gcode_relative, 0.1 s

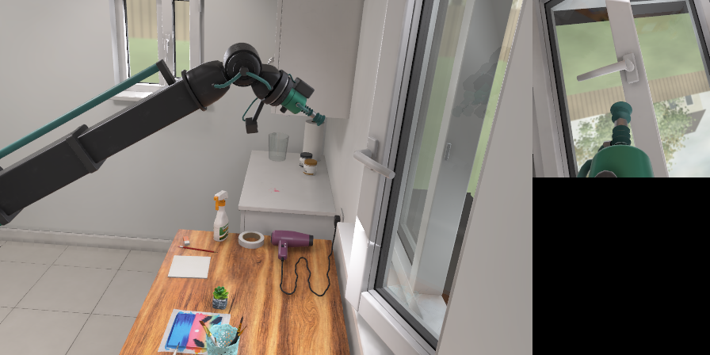R 169 -906 1547, 21 -81 -55, 97 25 0, 40. Camera -721 -829 1780, 93 3 -38, 5 -100 5

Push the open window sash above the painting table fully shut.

G91 G1 X9.4 Y-20.4 Z-3.2 A-3.1 B-0.9 C0.3 S40.0
